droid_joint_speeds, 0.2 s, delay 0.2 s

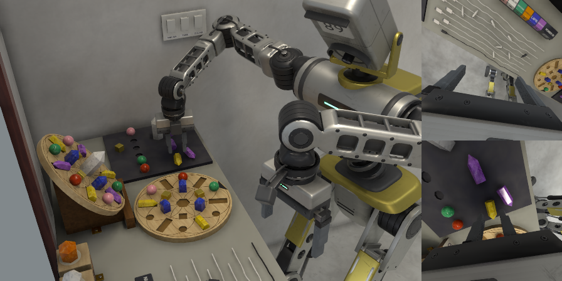R joints 69 100 -85 119 -95 75 -42, 289 -444 866, -1 0 -100, -88 47 1, 33. L joints 128 38 -109 83 -62 99 -137, 470 210 1130, 0 0 -100, 0 -100 0, 110. Torso joints 386. Base. Camera 931 624 1728, -49 -67 -56, -80 60 -3

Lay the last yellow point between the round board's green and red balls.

[0.00, 0.00, 0.00, 0.00, 0.00, 0.00, 0.00, 0.70, 0.00, 0.00, 0.00, 0.00, 0.00, 0.00, 0.00, 0.00, 0.000, 0.000, 0.000, 0.00]
